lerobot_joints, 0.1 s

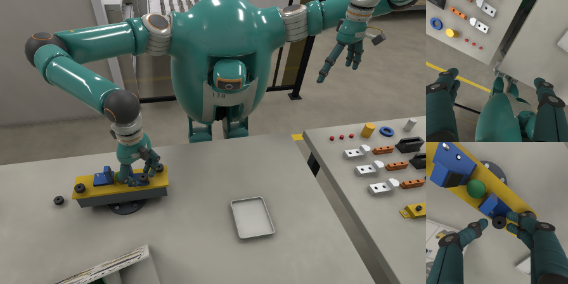R joints 83 83 -69 109 -83 85 94, 439 -320 966, 0 0 -100, -66 75 0, 31, tips 0 -24 145, 12 24 146, -12 24 146. L joints 110 95 -61 128 -55 102 -2, 300 270 1152, 1 0 -100, 42 -91 1, 126, tips 0 75 145, 12 -74 147, -12 -74 147. Torso joints 471. Base. Camera 918 -227 1548, -70 15 -70, 19 98 2
{"right_j1.pos": 83.1, "right_j2.pos": 82.8, "right_j3.pos": -68.7, "right_j4.pos": 108.7, "right_j5.pos": -83.1, "right_j6.pos": 85.2, "right_j7.pos": 93.6, "right_grip.pos": 25, "right_thumb_x.pos": 0.0, "right_thumb_y.pos": -24.2, "right_thumb_z.pos": 145.1, "right_index_x.pos": 11.5, "right_index_y.pos": 24.4, "right_index_z.pos": 146.5, "right_middle_x.pos": -11.5, "right_middle_y.pos": 24.1, "right_middle_z.pos": 146.3, "left_j1.pos": 109.6, "left_j2.pos": 94.8, "left_j3.pos": -60.6, "left_j4.pos": 127.8, "left_j5.pos": -55.1, "left_j6.pos": 102.4, "left_j7.pos": -1.5, "left_grip.pos": 100, "left_thumb_x.pos": 0.0, "left_thumb_y.pos": 75.1, "left_thumb_z.pos": 145.4, "left_index_x.pos": 11.5, "left_index_y.pos": -74.0, "left_index_z.pos": 146.6, "left_middle_x.pos": -11.5, "left_middle_y.pos": -74.0, "left_middle_z.pos": 146.6, "t1.pos": 470.7, "forward.pos": 0.0, "left.pos": 0.0, "turn_left.pos": 0.0}

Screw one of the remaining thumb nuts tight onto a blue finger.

{"right_j1.pos": 82.1, "right_j2.pos": 82.4, "right_j3.pos": -67.4, "right_j4.pos": 108.8, "right_j5.pos": -83.7, "right_j6.pos": 85.6, "right_j7.pos": 66.9, "right_grip.pos": 25, "right_thumb_x.pos": 0.0, "right_thumb_y.pos": -24.8, "right_thumb_z.pos": 145.6, "right_index_x.pos": 11.5, "right_index_y.pos": 24.7, "right_index_z.pos": 147.0, "right_middle_x.pos": -11.5, "right_middle_y.pos": 23.8, "right_middle_z.pos": 145.8, "left_j1.pos": 109.5, "left_j2.pos": 94.7, "left_j3.pos": -60.6, "left_j4.pos": 127.7, "left_j5.pos": -55.2, "left_j6.pos": 102.4, "left_j7.pos": -1.5, "left_grip.pos": 100, "left_thumb_x.pos": 0.0, "left_thumb_y.pos": 75.1, "left_thumb_z.pos": 145.4, "left_index_x.pos": 11.5, "left_index_y.pos": -74.0, "left_index_z.pos": 146.6, "left_middle_x.pos": -11.5, "left_middle_y.pos": -74.0, "left_middle_z.pos": 146.6, "t1.pos": 470.7, "forward.pos": 0.0, "left.pos": -0.1, "turn_left.pos": 0.0}
